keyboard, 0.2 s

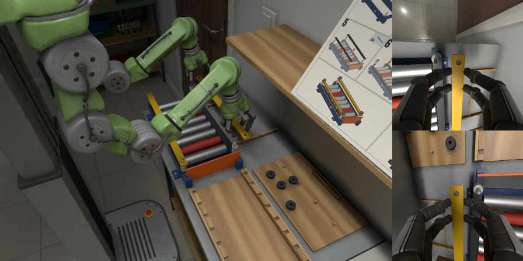R 121 678 732, 23 97 9, -90 25 -37, 19, tips 18 -18 146, 18 17 147, -18 17 146, -18 -18 146. L -3 678 1034, 23 97 10, 89 -25 37, 19, tips 18 18 146, 18 -17 146, -18 -17 146, -18 18 146. Base. Camera 799, -3 68 73, 100 5 0

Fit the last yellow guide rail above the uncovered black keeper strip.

R> a11 r4 s4 k1 j1 x15 L> a11 r4 s4 k1 j1 x14
